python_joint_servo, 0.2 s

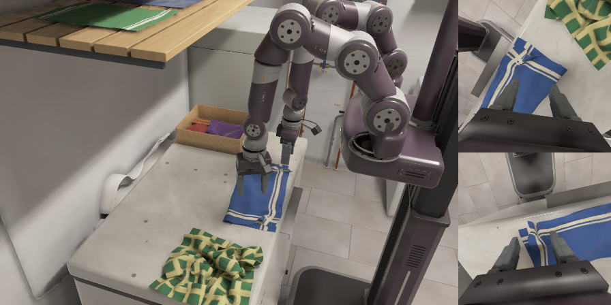R joints -33 31 37 107 -9 4 41, 315 -30 75, 1 -1 -100, 0 100 -1, 62. L joints 7 36 23 115 -2 7 -67, 370 229 98, -1 0 -100, 88 47 0, 62. Torso joints 832. Base. Camera 149 1104 812, 27 -79 -54, -94 -33 2
right.servo_j([-0.567, 0.549, 0.644, 1.874, -0.155, 0.072, 0.723])
right.gripper.move(0.062)
left.servo_j([0.123, 0.627, 0.395, 2.005, -0.036, 0.118, -1.171])
left.gripper.move(0.062)
torso.move(0.832)
base.move(0.000, 0.000, 0.000)

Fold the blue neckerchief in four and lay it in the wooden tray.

right.servo_j([-0.596, 0.522, 0.677, 1.849, -0.198, 0.081, 0.788])
left.servo_j([0.106, 0.635, 0.381, 1.986, -0.012, 0.135, -1.343])
